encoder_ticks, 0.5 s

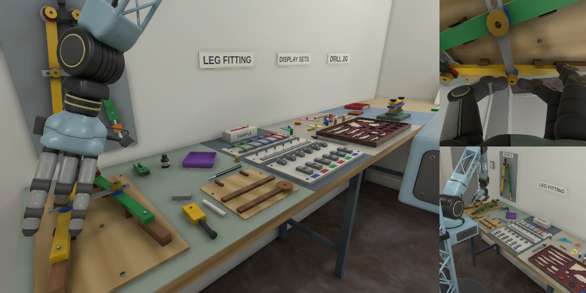R joints -23 45 17 98 6 22 -136, 648 503 65, 9 36 -93, -96 28 2, 16, tips 0 -21 158, 30 95 176, 0 18 160, -30 94 176. Torso joints 489. Camera 140 532 297, 71 -63 -33, -67 -74 -4
1785,2561,2244,3167,2119,2297,506,16,0,-21,158,30,95,176,0,18,160,-30,94,176,489

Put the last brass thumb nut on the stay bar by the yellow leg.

1682,2588,2154,3061,2040,2480,618,24,0,-26,158,30,98,174,0,23,161,-30,98,174,489
